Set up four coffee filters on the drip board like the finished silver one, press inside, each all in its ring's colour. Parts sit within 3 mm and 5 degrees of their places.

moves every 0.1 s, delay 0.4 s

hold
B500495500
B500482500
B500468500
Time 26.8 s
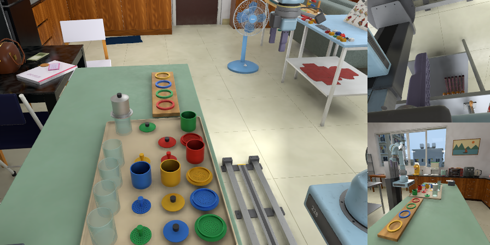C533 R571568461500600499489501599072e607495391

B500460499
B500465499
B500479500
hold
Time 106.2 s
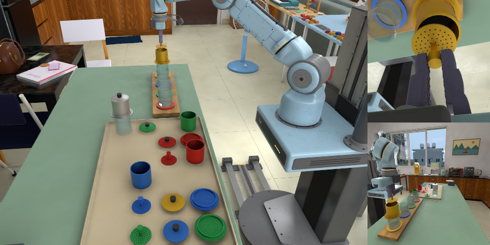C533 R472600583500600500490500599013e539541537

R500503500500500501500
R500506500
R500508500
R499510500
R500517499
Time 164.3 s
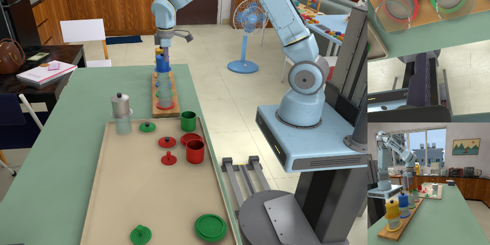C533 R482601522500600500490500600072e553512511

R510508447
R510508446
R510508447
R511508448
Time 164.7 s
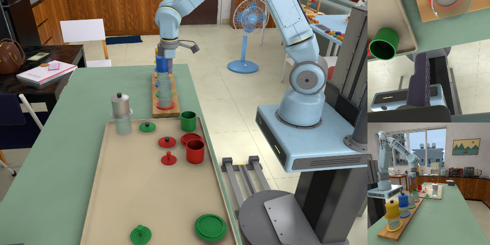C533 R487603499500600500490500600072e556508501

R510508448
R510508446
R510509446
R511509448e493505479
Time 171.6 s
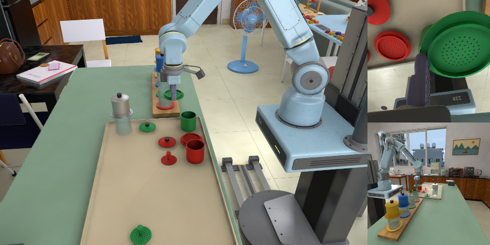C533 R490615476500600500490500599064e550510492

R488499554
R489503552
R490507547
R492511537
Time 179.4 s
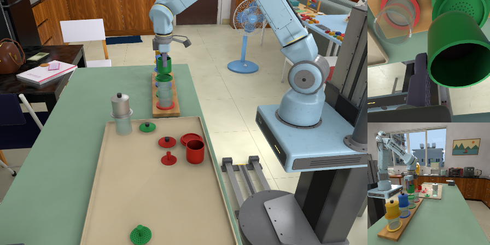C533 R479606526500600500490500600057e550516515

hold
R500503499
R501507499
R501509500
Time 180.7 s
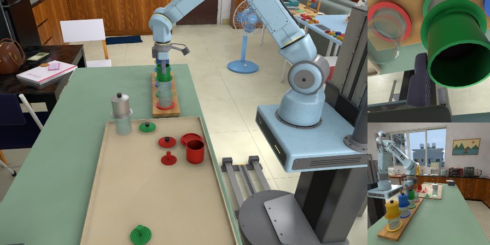C533 R478614528500600500490500600057e547520517

hold
hold
R500494500
R500485499
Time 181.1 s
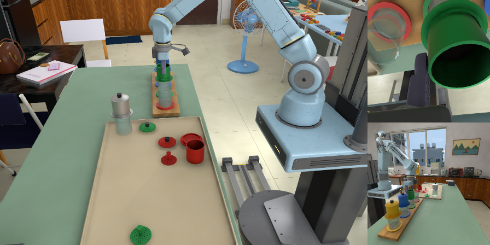C533 R478615528500600500490500600072e547520517

R500475495
R500466490
R499465480
R499474467
R497486456
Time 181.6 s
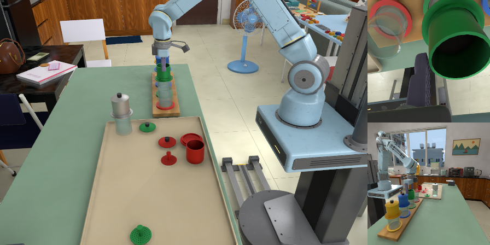C533 R478610528500600500490500600072e548519516

R497495450
R498501447e497497482
R498505448
R498509448
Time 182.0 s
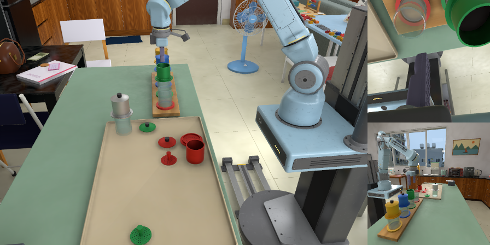C533 R478597516500600500490500600072e552513510

R497510447
R497509451
R498508454
R498507462
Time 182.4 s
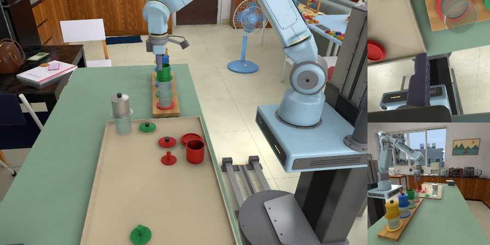C533 R477598494500600500490500600072e551511501

R499505473
R499503484
R500501494
R500500499
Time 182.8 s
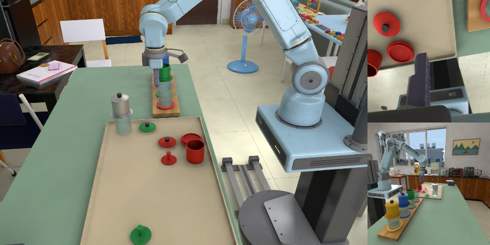C533 R476602472500600501490499600072e547512492

hold
hold
B500505500
B500517500
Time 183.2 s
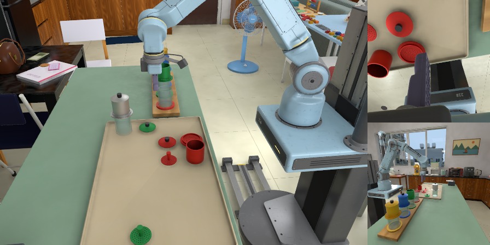C533 R476603467500600501490500600072e545513488

B500529500
B500534500
B500528500
B500513500
hold
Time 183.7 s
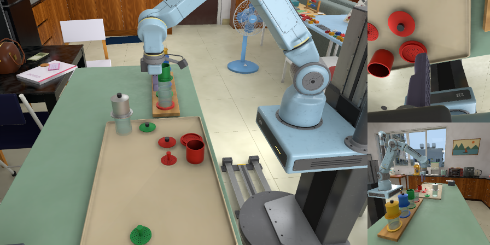C533 R476603464500600500490500600072e545513485

hold
hold
hold
hold
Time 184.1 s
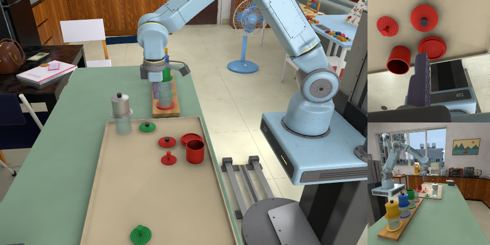C533 R478603452500600501490499600072e547513474

R500503490
R499506478
R498509464
R498511454
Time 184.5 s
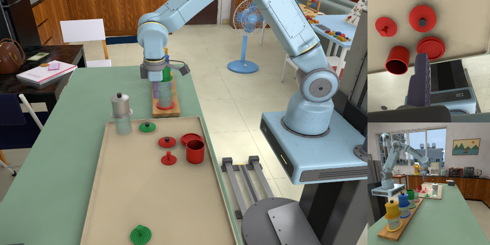C533 R478603453500600500490500600072e546513475

R498513447
R498514447
R498514447
R498514446
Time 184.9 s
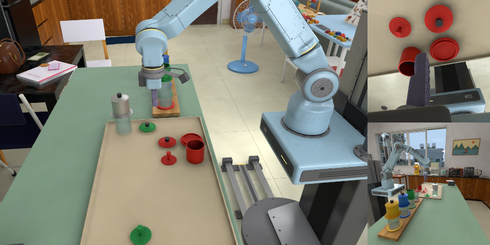C533 R477607439500600500490500600072e543516467

R498514446
R498514447
R498514448
R498514446e489526469
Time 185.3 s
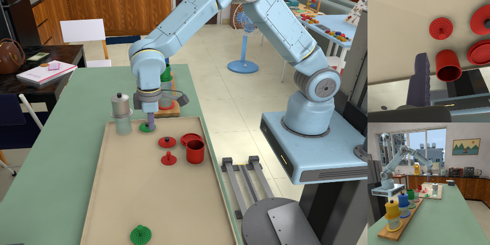C533 R477612418500600501490499600072e538521458

R498515446e489529467
R497516448
R498516448
R498518448
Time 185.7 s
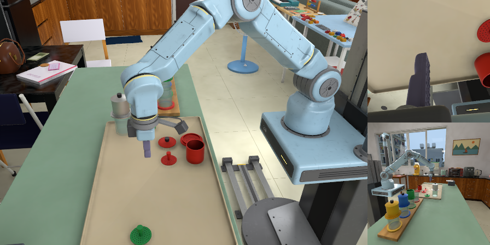C533 R476618395500600501490499600072e533530443

R498520453
R498521459
R499519471
R500516484
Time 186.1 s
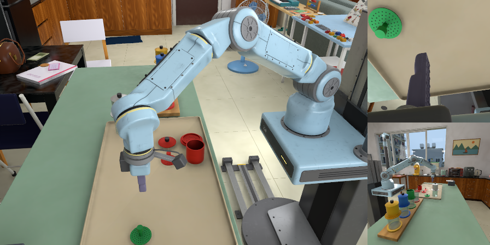C533 R476625371501600501490499600072e530543427

R499509495
hold
hold
hold
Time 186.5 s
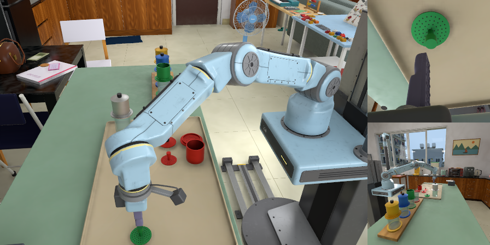C533 R475634356501600501490499599072e529559413

R500500500
hold
hold
R500500501
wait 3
R500506500500500500460
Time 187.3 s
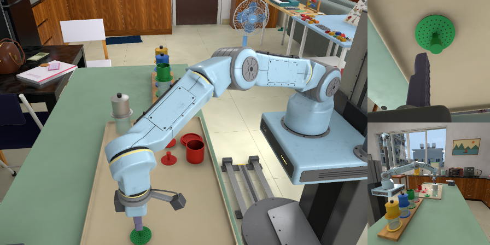C533 R475635355500600501490499599072e529562412

R500511499499500500460
R500513499499500499460
R500511500500500500468
R500508500
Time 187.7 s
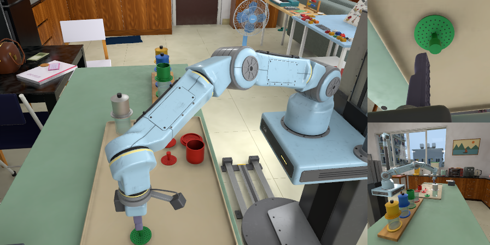C533 R475635356500600501490499600072e529562412

hold
hold
hold
R500500500500500500472
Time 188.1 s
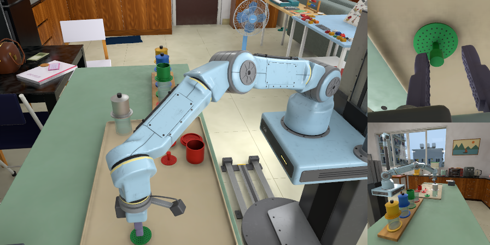C533 R475641355501600500490500600028e528564412

hold
hold
hold
hold
hold
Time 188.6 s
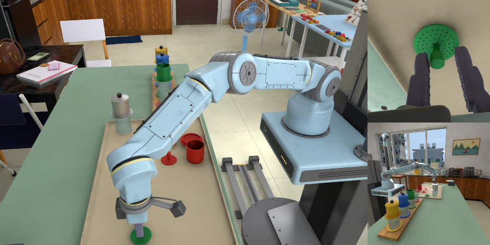C533 R475641355500600500490500600022e528564412

R500496502
R500488506
R500481517
R501479532
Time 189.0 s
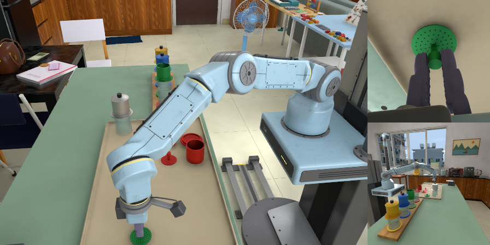C533 R475641355500600500490500600013e528564412

R501480545
R501481550
R502482552e501465540
R502483553
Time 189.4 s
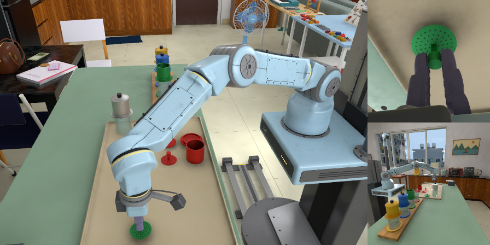C533 R475635361500600500490500600013e528554418

R501484554
R501485553
R501485554
R501486553
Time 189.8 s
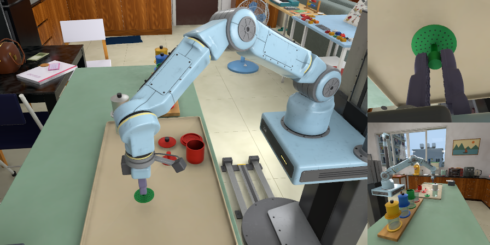C533 R475628380500600500490500600013e529542431

R501486554
R501486555
R502487553
R502487554e511486533
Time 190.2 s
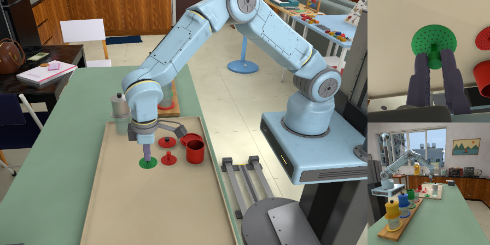C533 R476622403500600500490500600013e532530447

R501486554
R501487553
R502487553
R501487555
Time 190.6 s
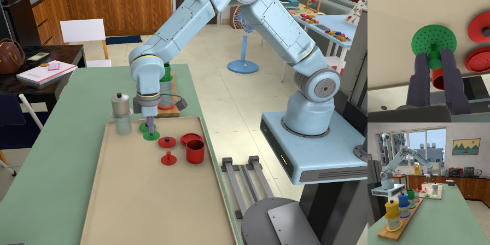C533 R476616427500600500490500600013e537522461

R501488554
R501488553
R501488555
R501489554
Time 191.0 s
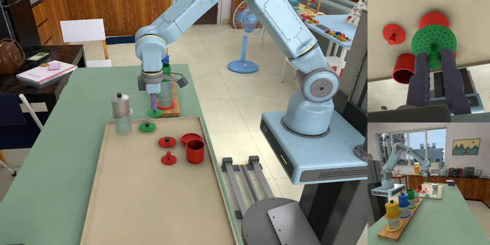C533 R476610451500600500490500600013e543516474

R501489554
R502489554501500500500
R502490554e507503524
R501491554
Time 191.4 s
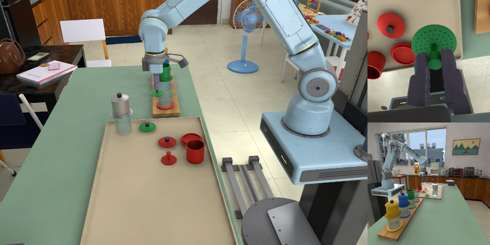C533 R476604474500600500490500600013e548514485

R501493556
R501495555
R502498552
R502501549
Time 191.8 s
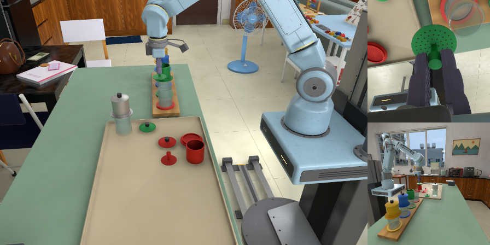C533 R477600498500600500490500599013e551514494

R501507538
R500512523
R500511510
R500506503
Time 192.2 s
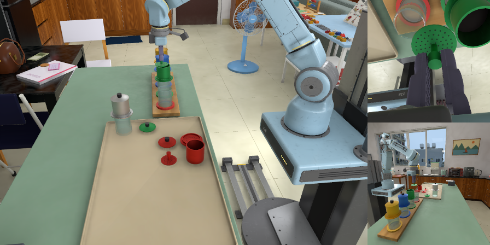C533 R477597522500600500490500599013e552518504

hold
hold
R500500500
R500502500
